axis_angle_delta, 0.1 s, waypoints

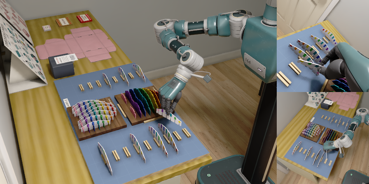R 477 3 119, 12 4 -99, 94 32 12, 0, tips 15 41 124, 16 53 125, 6 44 64, -9 41 57, -21 41 52. Camera 956 889 947, -29 -75 -59, -93 37 -1

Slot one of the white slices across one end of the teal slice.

position: 1.3 -3.4 0.0; rotation: 0.00 0.00 1.00 14.1; gripper: 0.0; thumb: 0.1 0.8 -0.3; index: 0.1 -0.8 -0.3; middle: 0.0 0.1 -0.1; ring: -0.1 0.1 -0.1; little: 0.0 0.0 -0.1
